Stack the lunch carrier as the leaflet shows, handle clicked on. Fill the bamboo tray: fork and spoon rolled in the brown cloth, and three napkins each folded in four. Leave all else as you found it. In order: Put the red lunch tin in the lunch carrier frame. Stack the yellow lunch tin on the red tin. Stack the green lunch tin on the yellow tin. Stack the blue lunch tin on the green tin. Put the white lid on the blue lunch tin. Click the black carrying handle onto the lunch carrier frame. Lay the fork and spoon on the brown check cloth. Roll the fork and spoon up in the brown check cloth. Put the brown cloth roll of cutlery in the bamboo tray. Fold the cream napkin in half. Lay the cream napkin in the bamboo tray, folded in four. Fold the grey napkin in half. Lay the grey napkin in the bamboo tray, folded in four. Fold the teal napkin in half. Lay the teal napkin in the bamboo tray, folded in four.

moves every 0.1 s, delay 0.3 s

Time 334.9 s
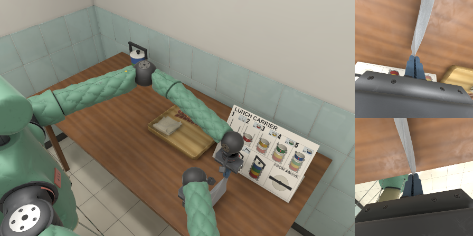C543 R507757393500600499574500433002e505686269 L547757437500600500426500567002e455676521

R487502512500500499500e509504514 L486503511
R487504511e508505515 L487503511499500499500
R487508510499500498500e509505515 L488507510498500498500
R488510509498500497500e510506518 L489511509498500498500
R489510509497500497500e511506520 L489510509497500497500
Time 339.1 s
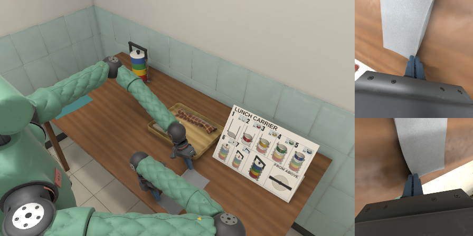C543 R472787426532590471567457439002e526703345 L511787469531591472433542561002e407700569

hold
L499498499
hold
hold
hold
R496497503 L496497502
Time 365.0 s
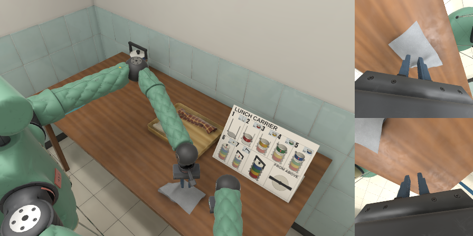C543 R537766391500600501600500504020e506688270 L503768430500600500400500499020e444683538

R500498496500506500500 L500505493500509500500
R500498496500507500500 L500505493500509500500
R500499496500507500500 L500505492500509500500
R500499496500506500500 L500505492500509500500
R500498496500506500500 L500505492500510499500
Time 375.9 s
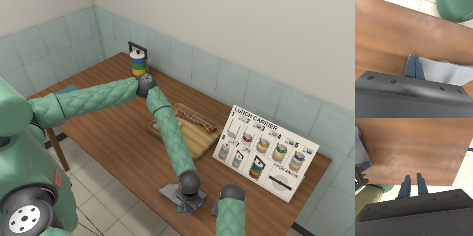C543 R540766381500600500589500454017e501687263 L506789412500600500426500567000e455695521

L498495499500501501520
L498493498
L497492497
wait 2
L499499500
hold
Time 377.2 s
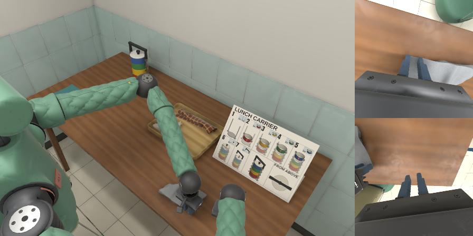C543 R540766381500600500589500454017e501687263 L506788411499600500426499567020e456695520

L499500500500500500497
L499500500500500500509
hold
hold
hold
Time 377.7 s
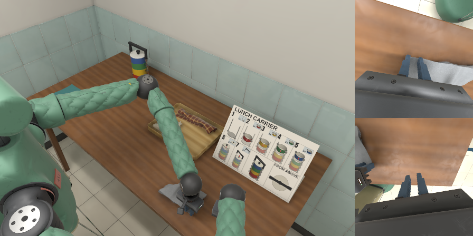C543 R540766381500600500589500454017e501687263 L506789411499600501426499567017e456696519

hold
hold
L499501501
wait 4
L499502500
hold
hold
hold
L499501501500500500496
hold
hold
L498502500
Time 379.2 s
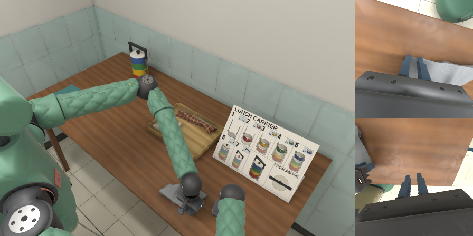C543 R540766381500600500589500454017e501687263 L506789411499600501426499567016e456696519

L498501500499500500496
hold
L499501500500500500500
hold
L499502500500500500497
hold
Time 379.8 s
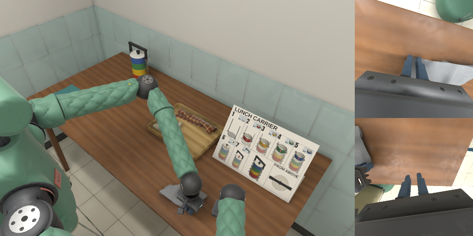C543 R540766381500600500589500454017e501687263 L506789411499600501426499567012e456696519

L498501501
hold
L499501500500500500497
hold
L498502500500500500505
hold
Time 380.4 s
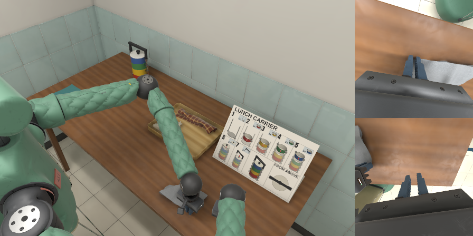C543 R540766381500600500589500454017e501687263 L506789411499600501426499567002e456696519

L498501501499500500497
hold
hold
L499502500
hold
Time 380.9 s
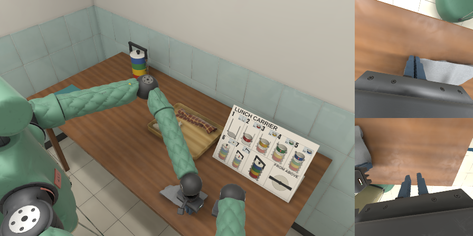C543 R540766381500600500589500454017e501687263 L506789411499600501426499567001e456696520

L498501500
L498501500500500500506
hold
hold
hold
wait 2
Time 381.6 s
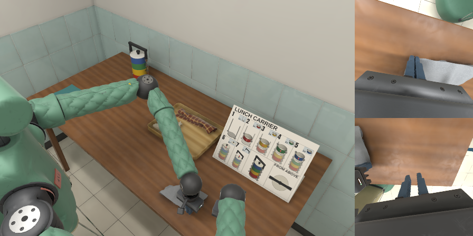C543 R540766381500600500589500454017e501687263 L506789411499600501426499567002e456696520

L499498501
L500493501
L500487501
L501481502
L502478504
L504476506499500500500
L506475507
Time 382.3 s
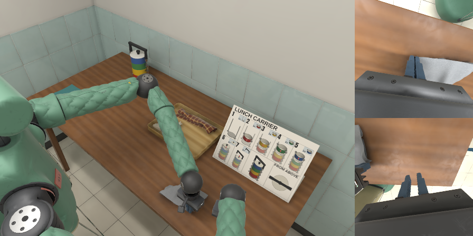C543 R540766381500600500589500454017e501687263 L507785411499600501426499567002e456693520

L508476509e500488501
L509477510e500489501
L510480510e498494503
L512481513
L513484515
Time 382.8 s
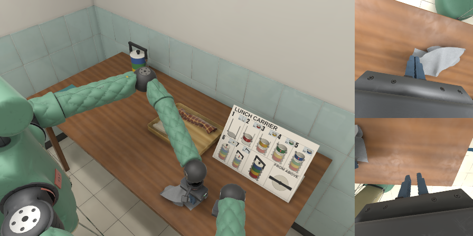C543 R540766381500600500589500454017e501688263 L511774415499600500426500567002e454688523

L514486516
L514489517
L516489517
L516491517e500497500
L516494517501500499500e500499500
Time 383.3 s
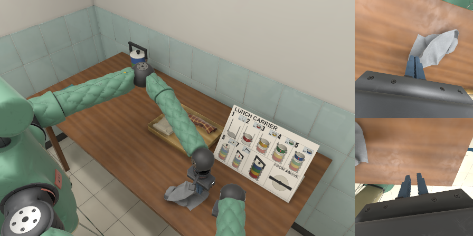C543 R540766381500600500589500454017e501688263 L518765422499600500426500567002e452683526

L516496518e501504499
L516500519e501508499
L516501519e501508499
L516503519e501508499
L517504518e502507497
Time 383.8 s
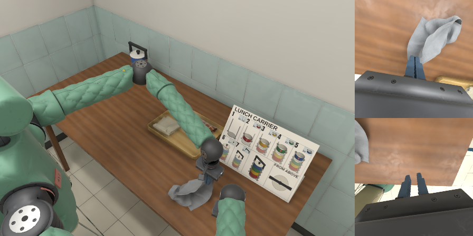C543 R540766381500600500589500454017e501687263 L528762432499600500426499567002e450682528

L516506517
L515508516
L514508516
L512512516
L511512514
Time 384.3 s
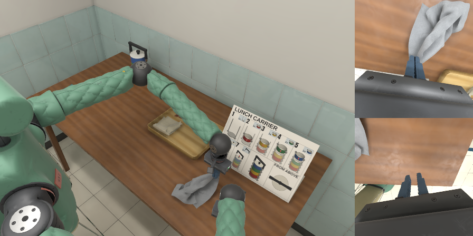C543 R540766381500600500589500454017e501688263 L539766442499600500426499567002e450684529

L510509511
L507506508
L504504506
hold
hold
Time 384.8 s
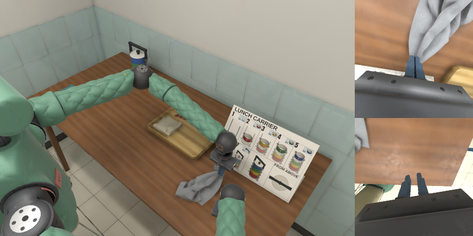C543 R540766381500600500589500454017e501688263 L545772449499600500426499567002e450689529

L499498500
hold
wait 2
R498499502500498500500
R498499504500496500500
R497499505500495500500
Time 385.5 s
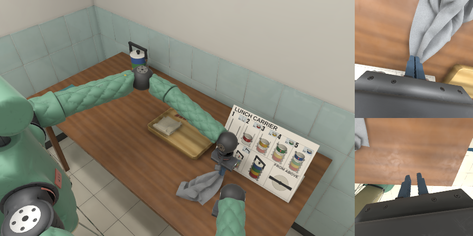C543 R540766381500600500589500454017e501688263 L546773450500600500426500567002e450690529

R496500506500494500500
R496500508500492500500
R496500510500490499500
R495500510500489499500
R495501510500489500500
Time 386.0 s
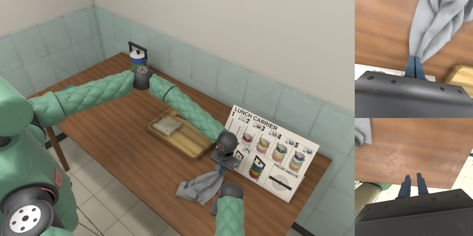C543 R539767384499600500593501464017e502688265 L546773450500600500426500567002e450690529

R495501510500490500500
R495501510500489500500e509499514
R495501510500489500500
R495500511500490500500
R495501510500490500500
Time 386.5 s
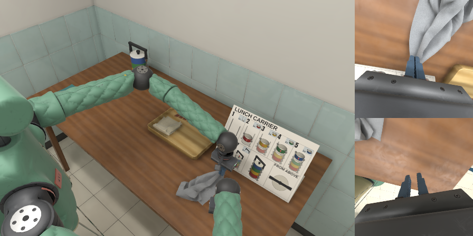C543 R537768389500600500599500484017e505688269 L546773450500600500426500567002e450689529

R496500509500490500500
R495500510500489500500
R495501511500489500500
R495501510500489500500
R495501510500490499500
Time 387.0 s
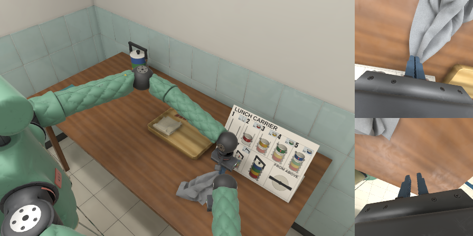C543 R535769395500600500600500504017e508688274 L546773450500600500426500567002e450689529

R495501510500490499500
R495501510500489500500
R495500510500489500500
R495501510500490500500e507501513
R495502511500490500500e508500516
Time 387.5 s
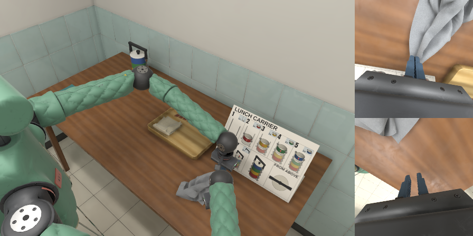C543 R533771400500600500597500525017e511689279 L546773450500600500426500567002e450689529

R495502511500490500500 Le504504494
R494503512500489500500
R493505513500489500500
R493507514500490500500
R493507514500490499500 L499499501
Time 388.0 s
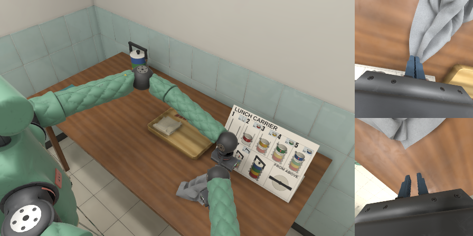C543 R531772406500600500590500543017e514689284 L546773450500600500426500567002e450689529

R492508514500489499500
R491509516500489500500
R492510516500490500500
R492511516500490500500
R492509513500491500500
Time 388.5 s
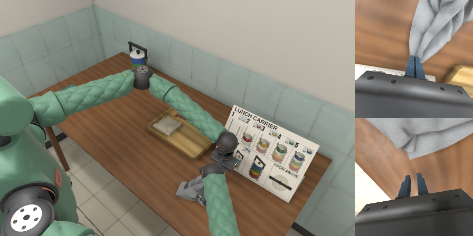C543 R527778414500600500580500561017e517691292 L546773450500600500426500567002e450689529

R493507511500492500500
R494505509500494500500
R496503507500496500500
R497501504
hold
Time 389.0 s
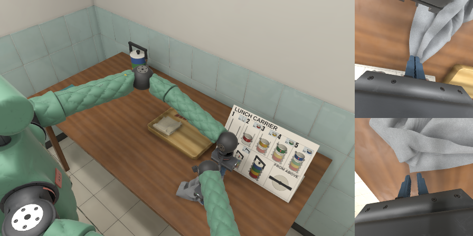C543 R524783420500600500569501572017e519694298 L546773450500600500426500567002e450689529

hold
R499500500
R499502501
R499504501e502501505
R499505501501500499500e501504505
R499506501e501506504
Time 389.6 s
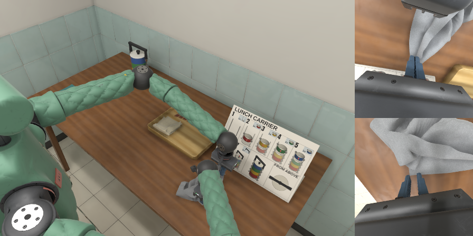C543 R523784422500600500568501574017e520695300 L546773450500600500426500567002e450689529

R499506500
R499505500
R500502501
hold
hold
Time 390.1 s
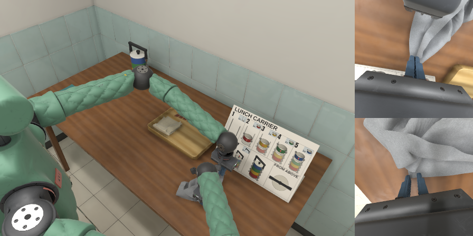C543 R524788422500600501568499574017e520696301 L546773450500600500426500567002e450689529

R498498500
hold
hold
R499500500
R499501500
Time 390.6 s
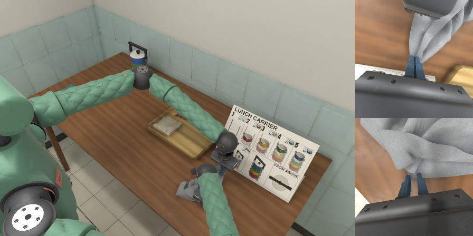C543 R524789422500600501568499574017e520696301 L546773450500600500426500567002e450689529

R499502500
R499502501
hold
hold
hold
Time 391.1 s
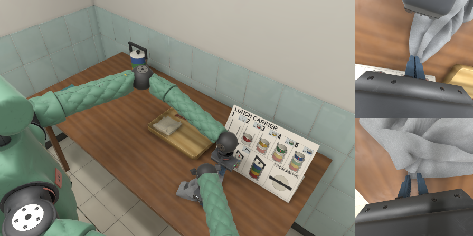C543 R524789422500600501568499574017e520696301 L546773450500600500426500567002e450689529

R499501500500500500497
hold
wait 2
R498501500500500500496
hold
hold
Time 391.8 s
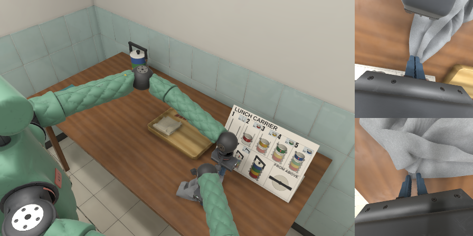C543 R524789422500600501568500574014e520697301 L546773450500600500426500567002e450689529

hold
R499502500500500499497
hold
R499501500
hold
R499501500500500500497
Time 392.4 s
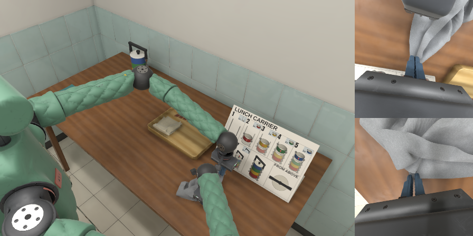C543 R524789422501600501567499574007e520697301 L546773450500600500426500567002e450689529

hold
R499501500499500500507
hold
hold
R498502500
